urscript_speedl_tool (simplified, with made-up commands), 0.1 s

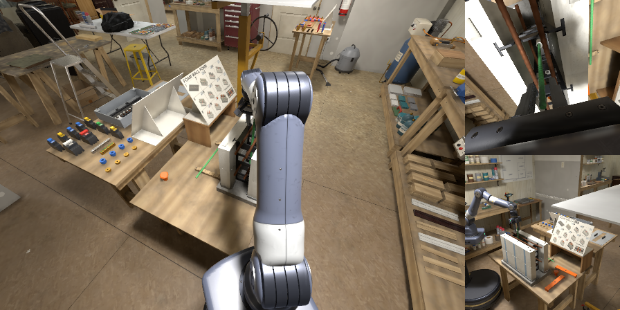R 91 508 667, 10 98 19, -90 1 43, 26. Base. Head -20 47. Camera 920, 0 73 68, 100 0 0

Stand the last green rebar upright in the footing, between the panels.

speedl(in_tool([0.000, 0.000, 0.000, 0.00, 0.00, 0.00]), a=5)
rq_move(195)
set_base([0.000, 0.000, 0.00])
set_head([0.00, 0.00])
